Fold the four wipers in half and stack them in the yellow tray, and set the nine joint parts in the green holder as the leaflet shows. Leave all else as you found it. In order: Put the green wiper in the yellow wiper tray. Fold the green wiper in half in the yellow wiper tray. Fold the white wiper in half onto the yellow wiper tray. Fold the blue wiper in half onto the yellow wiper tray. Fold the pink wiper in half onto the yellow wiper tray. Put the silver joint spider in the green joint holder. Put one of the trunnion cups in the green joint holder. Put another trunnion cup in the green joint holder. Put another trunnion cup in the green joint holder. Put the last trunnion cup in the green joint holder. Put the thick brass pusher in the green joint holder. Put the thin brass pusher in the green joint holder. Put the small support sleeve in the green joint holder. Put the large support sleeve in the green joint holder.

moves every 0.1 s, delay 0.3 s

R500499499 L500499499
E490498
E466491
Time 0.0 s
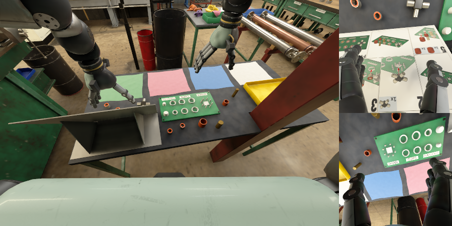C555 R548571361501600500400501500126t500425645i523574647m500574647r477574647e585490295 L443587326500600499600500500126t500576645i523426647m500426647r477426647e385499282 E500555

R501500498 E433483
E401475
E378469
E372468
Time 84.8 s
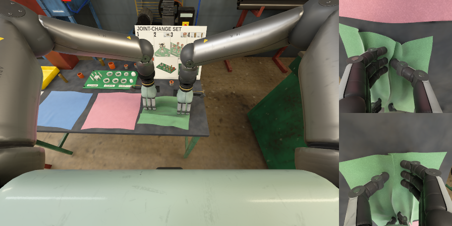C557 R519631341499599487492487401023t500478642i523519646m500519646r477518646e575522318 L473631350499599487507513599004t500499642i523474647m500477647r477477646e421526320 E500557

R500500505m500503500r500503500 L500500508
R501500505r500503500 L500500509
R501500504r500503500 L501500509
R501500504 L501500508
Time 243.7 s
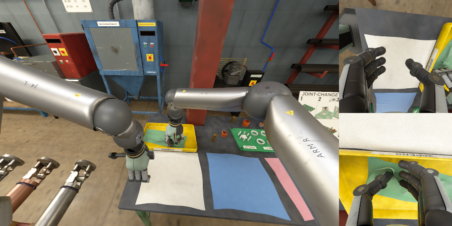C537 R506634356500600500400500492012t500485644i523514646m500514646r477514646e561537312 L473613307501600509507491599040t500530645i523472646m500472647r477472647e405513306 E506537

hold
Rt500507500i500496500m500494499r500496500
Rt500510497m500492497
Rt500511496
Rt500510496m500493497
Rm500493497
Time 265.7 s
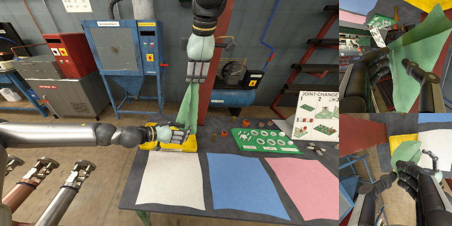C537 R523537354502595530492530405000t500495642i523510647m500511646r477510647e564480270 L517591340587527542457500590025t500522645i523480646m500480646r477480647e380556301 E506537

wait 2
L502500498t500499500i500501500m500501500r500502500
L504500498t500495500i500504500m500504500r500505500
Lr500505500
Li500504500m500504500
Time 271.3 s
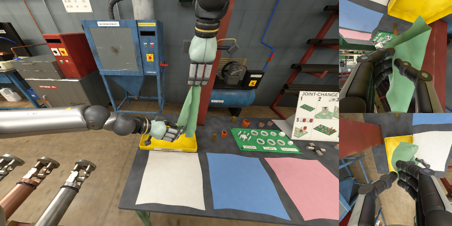C537 R525540351502597523492523403000t500495642i523510647m500511646r477510647e565480270 L506590339580551532466494594000t500506643i523490647m500490644r477490647e377544297 E506537

R507509492497500500500 L480492499497504513500
R507510492497500501500 L480490498497504513500
R507510492497500501500 L480489499498504513500
R506511491497500500500 L481489499498505513500
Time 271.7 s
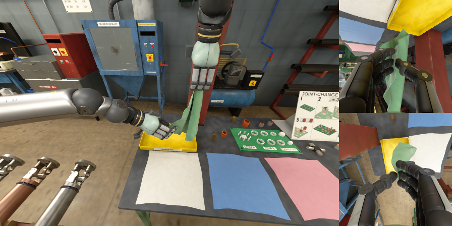C537 R527543349502598519492519402000t500495642i523510647m500511646r477510647e568480271 L497588339571566525474492596000t500506643i523490647m500490644r477490647e376536294 E506537

R504512491497500500500 L482489499497505513500
R503513491497500500500 L483488499497504513500
R502514491497500500500 L485487499497504513500
R501514491497500501500 L486486499498505513500
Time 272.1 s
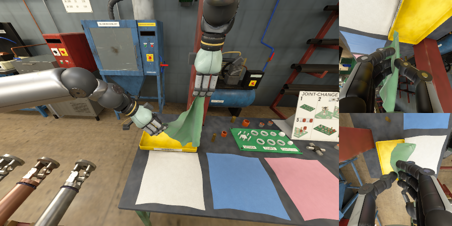C537 R529548345501599515492515401000t500495642i523510647m500511646r477510647e572482272 L488584339558579518482491598000t500506643i523490647m500490644r477490647e378528293 E506537

R501514491497499501500 L486487499498505512500e516476502
R501515491497500500500 L486487499497504513500
R501514491497500500500 L487487499497504513500
R500514491497500500500 L489487499498505513500
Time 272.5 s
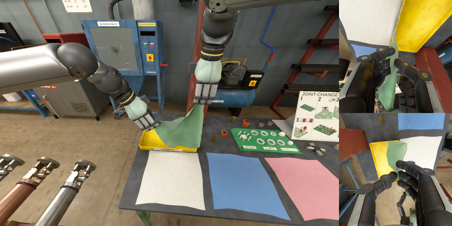C537 R529555342501599510493510401000t500495642i523510647m500511646r477510647e576484273 L480579339544589512490492599000t500506643i523490647m500490644r477490647e383519294 E506537

R499513492497500501500m500492497 L490488499498505513500e525473501
R498513492497500501500 L491489498498504513500e528469497
R497512492497500500500 L491489498498504513500e530468494
R495511492498500500500 L492489498498504512500e531469493
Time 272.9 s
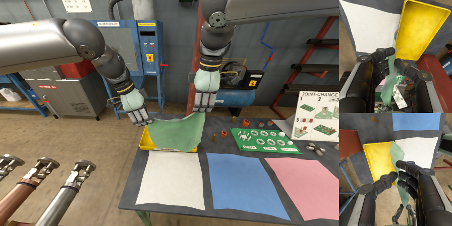C537 R529561339501600506493506400000t500495642i523510647m500511646r477510647e578485275 L475575339529595507497494600000t500506643i523490647m500490644r477490647e390512294 E506537

R494510492498500500500 L493490498498504512500e532470492
R495509494498500500500 L494493498498504511500e531475493
R495508495498500500500 L496494499498503508500e526481494
R496505496 L497495499499502506500e519487495
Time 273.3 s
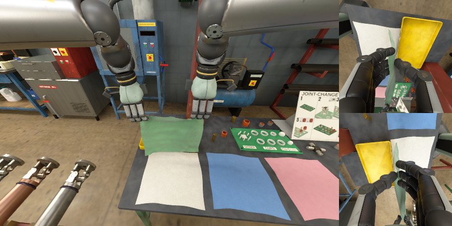C537 R527566336500600503492503400000t500495642i523510647m500511646r477510647e579487278 L470570338511599502503497600000t500506643i523490647m500490644r477490647e401498291 E506537

Le511493498
hold
hold
hold
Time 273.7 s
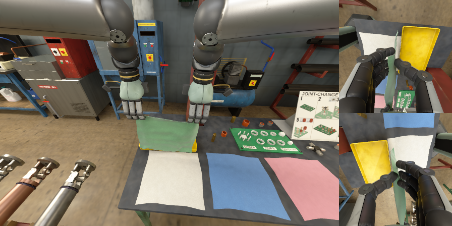C537 R525569334500600500492500400000t500495642i523510647m500511646r477510647e578489280 L468568338500600500508500600000t500506643i523490647m500490644r477490647e411489288 E506537

hold
hold
hold
hold
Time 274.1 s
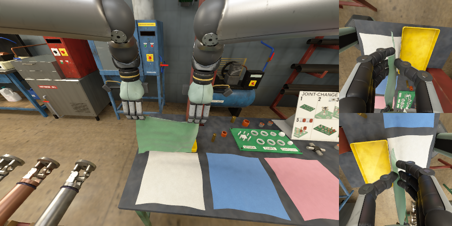C537 R525569334500600500492500400000t500495642i523510647m500511646r477510647e578489280 L468568338500600500508500600000t500506643i523490647m500490644r477490647e412489288 E506537

hold
hold
hold
hold
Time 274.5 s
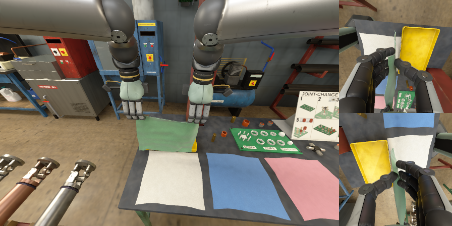C537 R525569334500600500492500400000t500495642i523510647m500511646r477510647e578489280 L468568338500600500508500600000t500506643i523490647m500490644r477490647e412489288 E506537

hold
hold
hold
R502503499 L501503499
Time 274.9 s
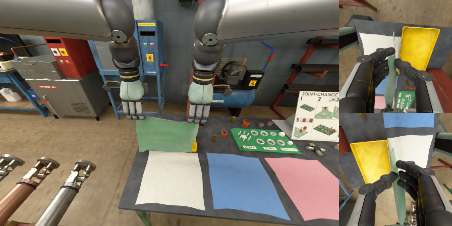C537 R525569334500600500492500400000t500495642i523510647m500511646r477510647e578489280 L468568338500600500508500600000t500506643i523490647m500490644r477490647e412489288 E506537

R503507499 L503507500
R505511501499500500500 L504511501
R506514502 L504514502
R505514503e503506505 L503515503
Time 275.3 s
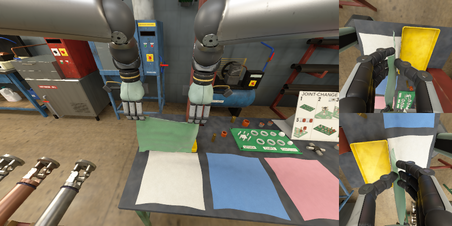C537 R525571335500600500492500400000t500495642i523510647m500511646r477510647e579490280 L469570338500600500508500600000t500506643i523490647m500490644r477490647e412490289 E506537

R504513503m500492497e502505505 L502514504
R502512505e500506507 L501512505
R502512507e499507508 L501512507
R501512509e497508509 L501512509
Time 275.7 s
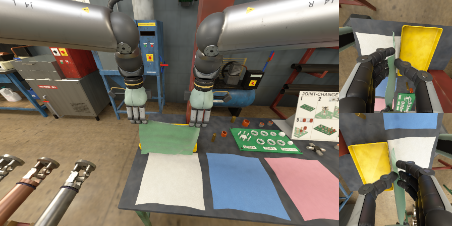C537 R527577336500600499492499400000t500495642i523510647m500512646r477509647e580492282 L470576340500600500508500600000t500506643i523490647m500490644r477490647e412492292 E506537

R501512511e496508509 L501512511
R501512512e495507509 L501511511
R501511512 L501510512
R501510511 L501510512
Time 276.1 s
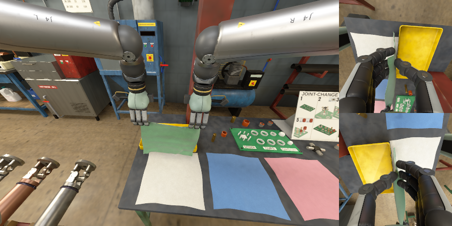C537 R528582340500600499492499400000t500495642i523510647m500512647r477509646e579495286 L470582344500600500508500600000t500506643i523490647m500490644r477490647e414495296 E506537

R501510511 L501510511501500500500
R501510511501500501500 L501510511
R502509512 L501509512
R502509512502500500500 L501509512501500500500
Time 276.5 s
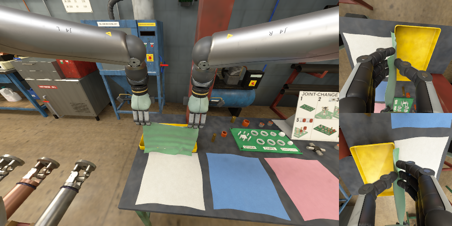C537 R528587346500600499492499400000t500495642i523510647m500512647r477509646e577498290 L471586350500600500508500600000t500506643i523490647m500490644r477490647e417498300 E506537

R501509512 L501509512502500500500
R501509512 L501509512
R501508512501500500500 L501509512
R501508512502500500500 L501508513502500500500
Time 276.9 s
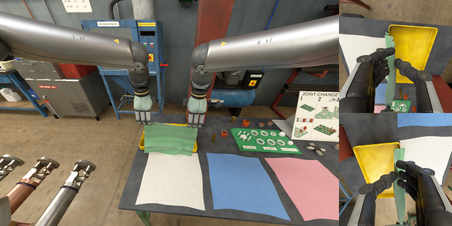C537 R528591351500600501493501400000t500495642i523510647m500512647r477509646e576500292 L471590355500600501508499600000t500506643i523490647m500490644r477490647e419500302 E506537

R502508513502500500500 L501507512e503513510
R502507513502500500500 L501507512502500500500
R501507512503500500500 L501507513503500499500
R501507513504500500500 L501507513504500500500
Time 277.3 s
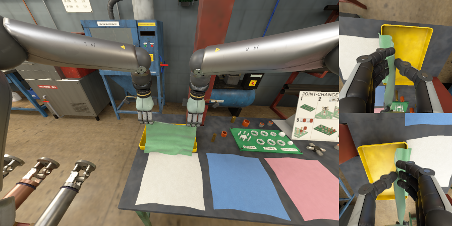C537 R529595357500600502492502400000t500495642i523510647m500512647r477509646e573503295 L471594361500600503508497600000t500506643i523490647m500490644r477490647e421502305 E506537

R502507513503500499500 L501507513503500500500
R502507513503500499500 L501506513503500500500
R501506514503500500500 L501506514503500500500e503511508
R501505513503500500500 L501505513503500499500e502514510
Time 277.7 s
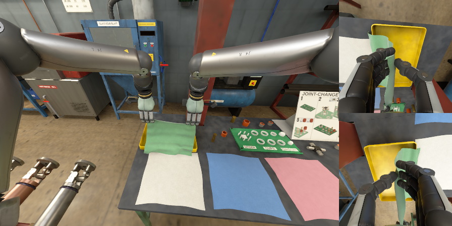C537 R529599364500600506492506400000t500495642i523510647m500512647r477509646e571507298 L472598368500600507508493599000t500506643i523490647m500490644r477490647e423507309 E506537

R501504513504500500500 L500504514503500499500e503512508
R501503514504500500500 L501503514504500500500
R502502514504500500500e497512508 L502502513505500500500
R502502513504500500500 L502502513505500500500
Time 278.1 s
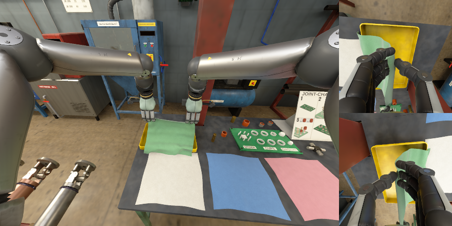C537 R530602371501599511492511401000t500495642i523510647m500512647r477509646e569509300 L472601375501599511508489599000t500506643i523490647m500490644r477490647e423511312 E506537

R503502514505500500500 L501502514504500500500
R502502515505500499500 L501501515504500500500
R502502515504500499500 L501501515504500499500
R501501513504500500500 L501501513504500499500
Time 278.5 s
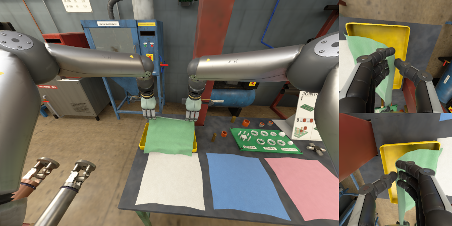C537 R530603378501599517493517402000t500495642i523510647m500512647r477509646e569513302 L473602382501598517508483598000t500506643i523490647m500490644r477490647e425513313 E506537

R501500511504500500500 L500500512504500500500e504508505
R501499509 L501499509503500500500e503510506
R501499506502500500500 L501499506502499500500e502509505
R501500502e499507504 Le502506503
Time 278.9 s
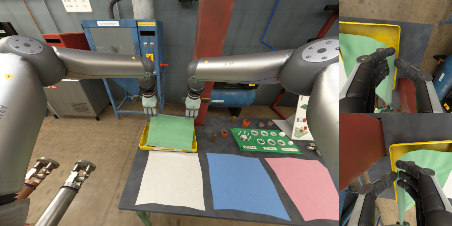C537 R531604383501598522493522403000t500495642i523510647m500512647r477509646e567514303 L473603387502598522508478597000t500506643i523490647m500490644r477490647e426515314 E506537

Re500507503 L500499500501500500500
hold
hold
hold
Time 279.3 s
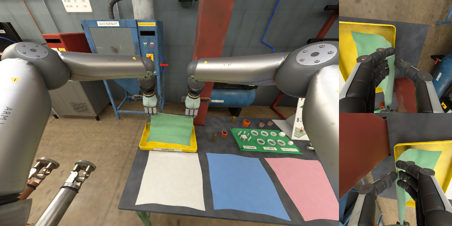C537 R531604386501597524493524403000t500495642i523510647m500512647r477509646e567516304 L474603390502597524507475597000t500506643i523490647m500490644r477490647e426517316 E506537

hold
hold
L499498498
hold
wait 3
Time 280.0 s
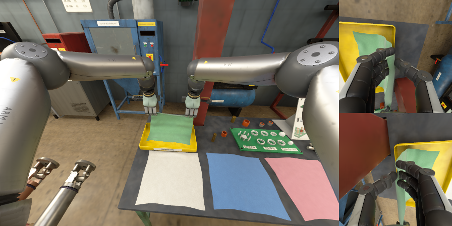C537 R531604386501597524493524403000t500495642i523510647m500512647r477509646e567516304 L473603390502597525507475597000t500506643i523490647m500490644r477490647e426517316 E506537

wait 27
R500501498 L500502498
R500504497501500499500 L500505498501500500500
R501507496 L500508497
R501509495502500500500 L500509495501500500500
R501510494 L500510494502500500500
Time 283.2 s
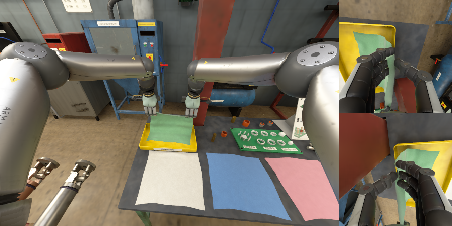C537 R531605386502597525493525403000t500495642i523510647m500512647r477509646e567516304 L473604390502597525507475596000t500506643i523490647m500490644r477490647e425518316 E506537

R501510493501500500500 L500510494
R500509493501500500500 L500509494501500500500
R500509493502500499500 L500508494502500500500
R500508492 L500508493
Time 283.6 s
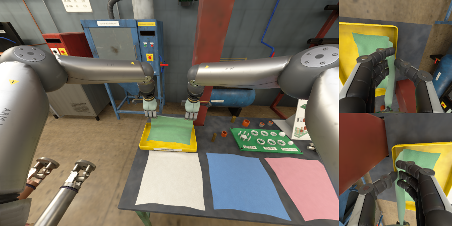C537 R531608384502596526493526404000t500495642i523510647m500512647r477509646e569517304 L473608389502596527507473596000t500506643i523490647m500490644r477490647e424519316 E506537

R500508491501500500500 L499508492
R501508491502499500500 L499507492501500500500
R501508490 L500508492502500500500
R500507490501500500500 L500507491
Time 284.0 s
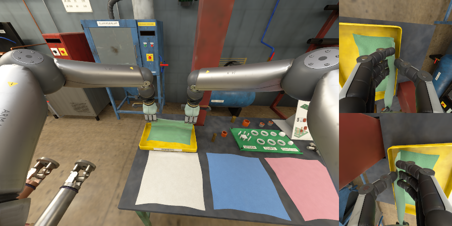C537 R530613381503596529493529404000t500495642i523510647m500512647r477509646e572518304 L473612386502596529507471596000t500506643i523490647m500490644r477490647e421521316 E506537

R500507490501500500500 L499507491501500500500
R500507490501500500500 L499507492502500499500
R500507490502500500500 L500507491
R500507490 L499506491501500500500
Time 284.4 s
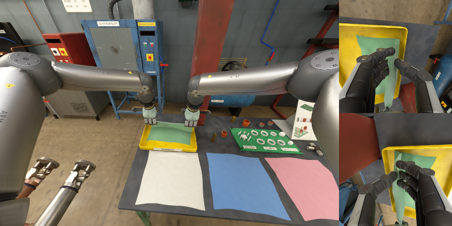C537 R530617377502595531493531405000t500495642i523510647m500512647r477509646e575519304 L473616383502595531507469595000t500506643i523490647m500490644r477490647e418522316 E506537

R500507490501500500500 L499506491501500500500
R500506490501500500500 L499506491502500500500
R500506489501500500500 L500506491
R500506489501500500500 L500506491501500500500
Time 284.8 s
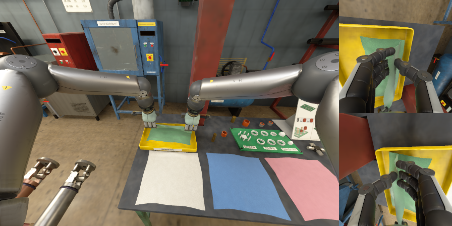C537 R530620374502595532493532406000t500495642i523510647m500512647r477509646e577520304 L473619380502595532507468594000t500506643i523490647m500490644r477490647e416523316 E506537

R500507490501500499500 L500506491
R500507490501500499500 L499507491501500500500
R500507490501500500500 L499507491e499501500
R500507490501500500500 L499507491502500500500
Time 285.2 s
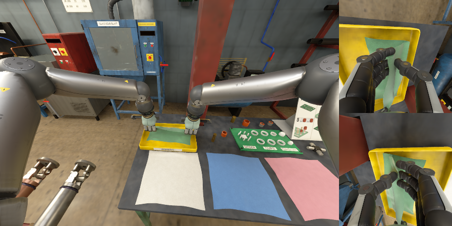C537 R530623370503594534493534406000t500495642i523510647m500512647r477509646e579520304 L473622376503594534507466594000t500506643i523490647m500490644r477490647e414525316 E506537

R501507491502500500500 L500507492
R501508490 L499507492501500500500
R501508491501500500500 L499507492501500500500
R500508491501500500500e498502502 L499507492
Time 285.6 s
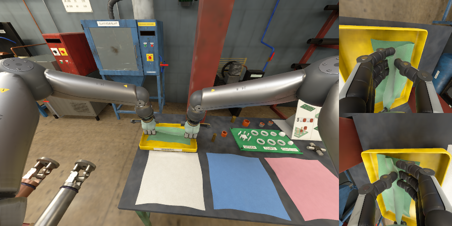C537 R529626366503593535493536407000t500495642i523510647m500512647r477509646e580521304 L472625373503593536507464593000t500506643i523490647m500490644r477490647e413525315 E506537

R500508491501500500500m500492497 L499508491501500500500
R500507492502500499500 L499507492502500500500
R501507492 L499506493e496511502
R501505494 L499505494e494513502
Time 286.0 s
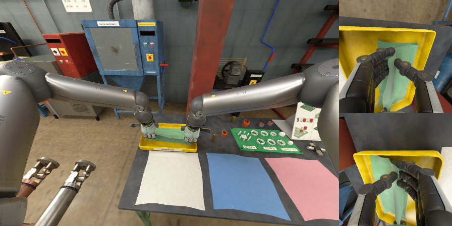C537 R529630363503593537493537407000t500495642i523510647m500512647r477508646e581523304 L472629370503593537507463593000t500506643i523490647m500490644r477490647e412527316 E506537

R501503496e505509502 L499503496e495511501
R501501497 L499501498
L500499499501500500500
hold
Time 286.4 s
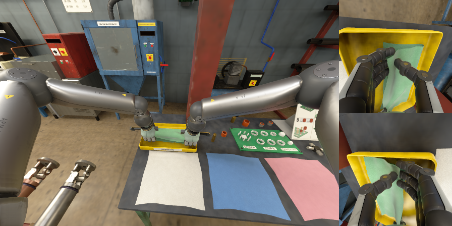C537 R529633360503592539494539408000t500495642i523510647m500512647r477508646e581523305 L472632368503592538507461592000t500506643i523490647m500490644r477490647e410530316 E506537

L499499499
Rt500491503i500501500m500499500r500504501 Lt500508502i500498499m500498502r500498500
R500499498t500486503i500505500m500503500r500508501 L499499498t500514503i500495500m500494503r500494500
Rt500480503i500508500m500507500r500513501 Lt500519503i500492500m500490503r500490500
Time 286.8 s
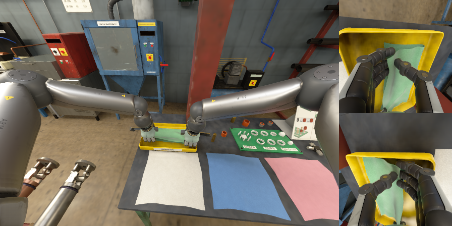C537 R529633360503592539493539408000t500495642i523510647m500512647r477508646e582525305 L472632367503592539507461592000t500506643i523490647m500490644r477490647e409531316 E506537

R499499498t500488502r500509500 L501498498t500512501m500492501r500493500
Rt500495500m500504500r500504500 Lt500505500m500496500
Lt500500499
Rt500501500r500499500 Lm500501500
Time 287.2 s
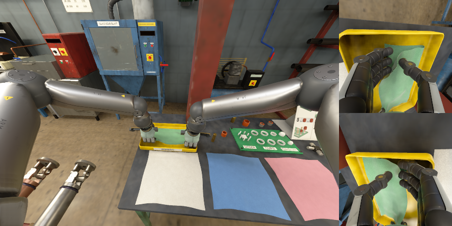C537 R529633360504592538494539408019t500480645i523516647m500517647r477518647e582525305 L471632367503592539507461592021t500520646i523484647m500482647r477482647e409531316 E506537

Rt500501500 Lt500499500
Lt500499500
hold
R500499499
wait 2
R500498495501500501500 L501498495
R499496491502500501500 L501497490
R499493488 L501493487501500500500
R499490486502500500500 L500490486
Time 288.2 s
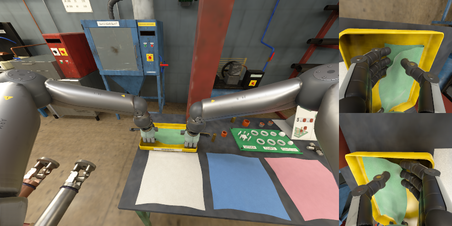C537 R529633360503592538494539408020t500480645i523518647m500518647r477518647e582525305 L471632367503592539507461592020t500520645i523482647m500482647r477482647e409531316 E506537

R499486486 L500486486501500500500
R499485487 L500484488
R499484488499501500500 L501484488
R499486488498501500500 L501487487498500500500
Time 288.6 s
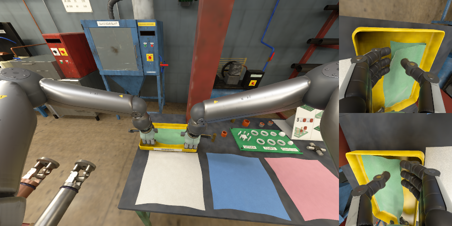C537 R528631355503591541493541409020t500480645i523517646m500518647r477518647e584523303 L471630362503592540507460591020t500520645i523482647m500482647r477482647e407529315 E506537

R500488488497500500500 L501488486497500500500
R499488488497500500500 L501488485497500501500
R499489488497500500500 L503488483496500501500
R500490487496500500500 L503489482496500500500e503490497
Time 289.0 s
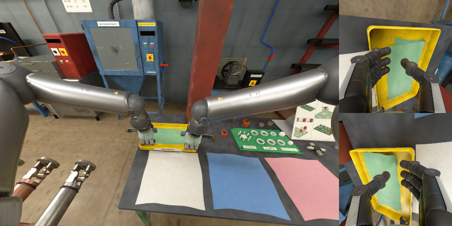C537 R528624350503592540493540409020t500480645i523518647m500518647r477518647e585519301 L472624357503592540507460592020t500520645i523482647m500482647r477482647e406526313 E506537

R500490486496500501500 L503491482496500500500
R499492486496500501500 L504492482496500500500
R499495486496500500500e500495497 L504495481496500501500
R499497486496500500500e499495497 L503496482496500501500
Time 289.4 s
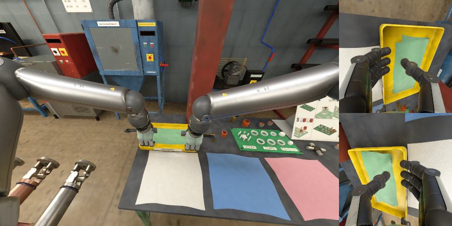C537 R528620344502594535493535407020t500480645i523518647m500518647r477518647e587515299 L472619349503594534507466594020t500520645i523482647m500482647r477482647e406521311 E506537

R499498485496500500500 L502498483496500500500
R499499484496500500500 L502499482496500500500
R499499483496500500500 L502499481496500500500
R499499483496500501500 L502499481496500500500
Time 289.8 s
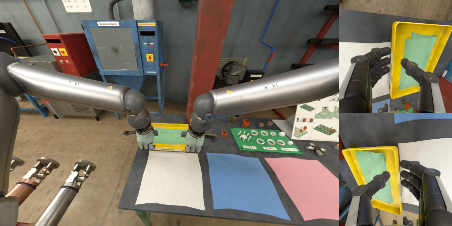C537 R527618339502595530492530405020t500480645i523518647m500518647r477518647e587513297 L473617343502596529507471595020t500520645i523482647m500482647r477482647e406519311 E506537

R498500483496500501500 L502500482496500500500
R498501482496500500500 L503501481495500501500
R498502481495500500500 L503501481495500501500
R498502481495500500500 L502502482496500500500e503498501
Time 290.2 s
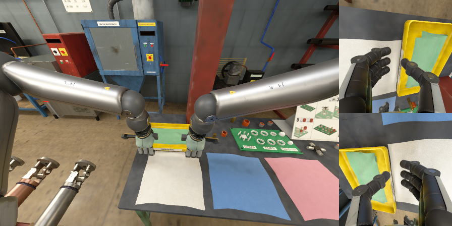C537 R526618332501597524492524403020t500480645i523518647m500518647r477518647e588512297 L474617335502597524507476597020t500520645i523482647m500482647r477482647e406519310 E506537

R498503481496500500500 L502503481496501500500
R498504481496499500500 L502503481496501500500
R499504481496500501500 L502504482496500500500
R499504483497500501500 L502504484496499500500
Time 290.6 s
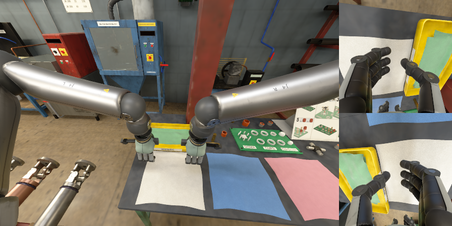C537 R525619324501599517492517402020t500480645i523518647m500518647r477518647e588513297 L475618326501599517507483598020t500520645i523482647m500482647r477482647e408518311 E506537

R499503487497500500500 L501503488497500500500
R499502490 L501502491
R499501494499500500500 L500501494499500500500
hold
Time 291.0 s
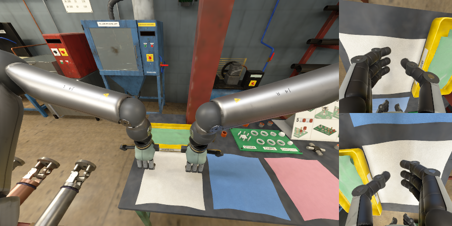C537 R525621316500599512492512401020t500480645i523518647m500518647r477518647e588514298 L476620319501599511507489599020t500520645i523482647m500482647r477482647e408520312 E506537

hold
hold
R502503495t500497500i500503500m500503500r500503500e499499499 L501502495t500503500i500496500m500496500r500497500
R503506490t500494500i500507500m500507500r500507500 L502506490t500507500i500493500m500493500r500494500
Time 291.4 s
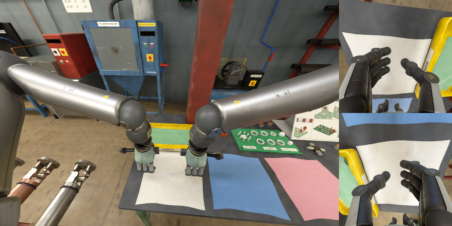C537 R524622314500599510492510401020t500480645i523518647m500518647r477518647e588515298 L476621317501600510508490599020t500520645i523482647m500482647r477482647e409520312 E506537

R504510486t500491500i500510500m500510500r500510500 L503510486t500510500i500490500m500490500r500491500
R505514485t500492500 L504513484t500508500
R504517486 L503517485
R502517489 L502517488
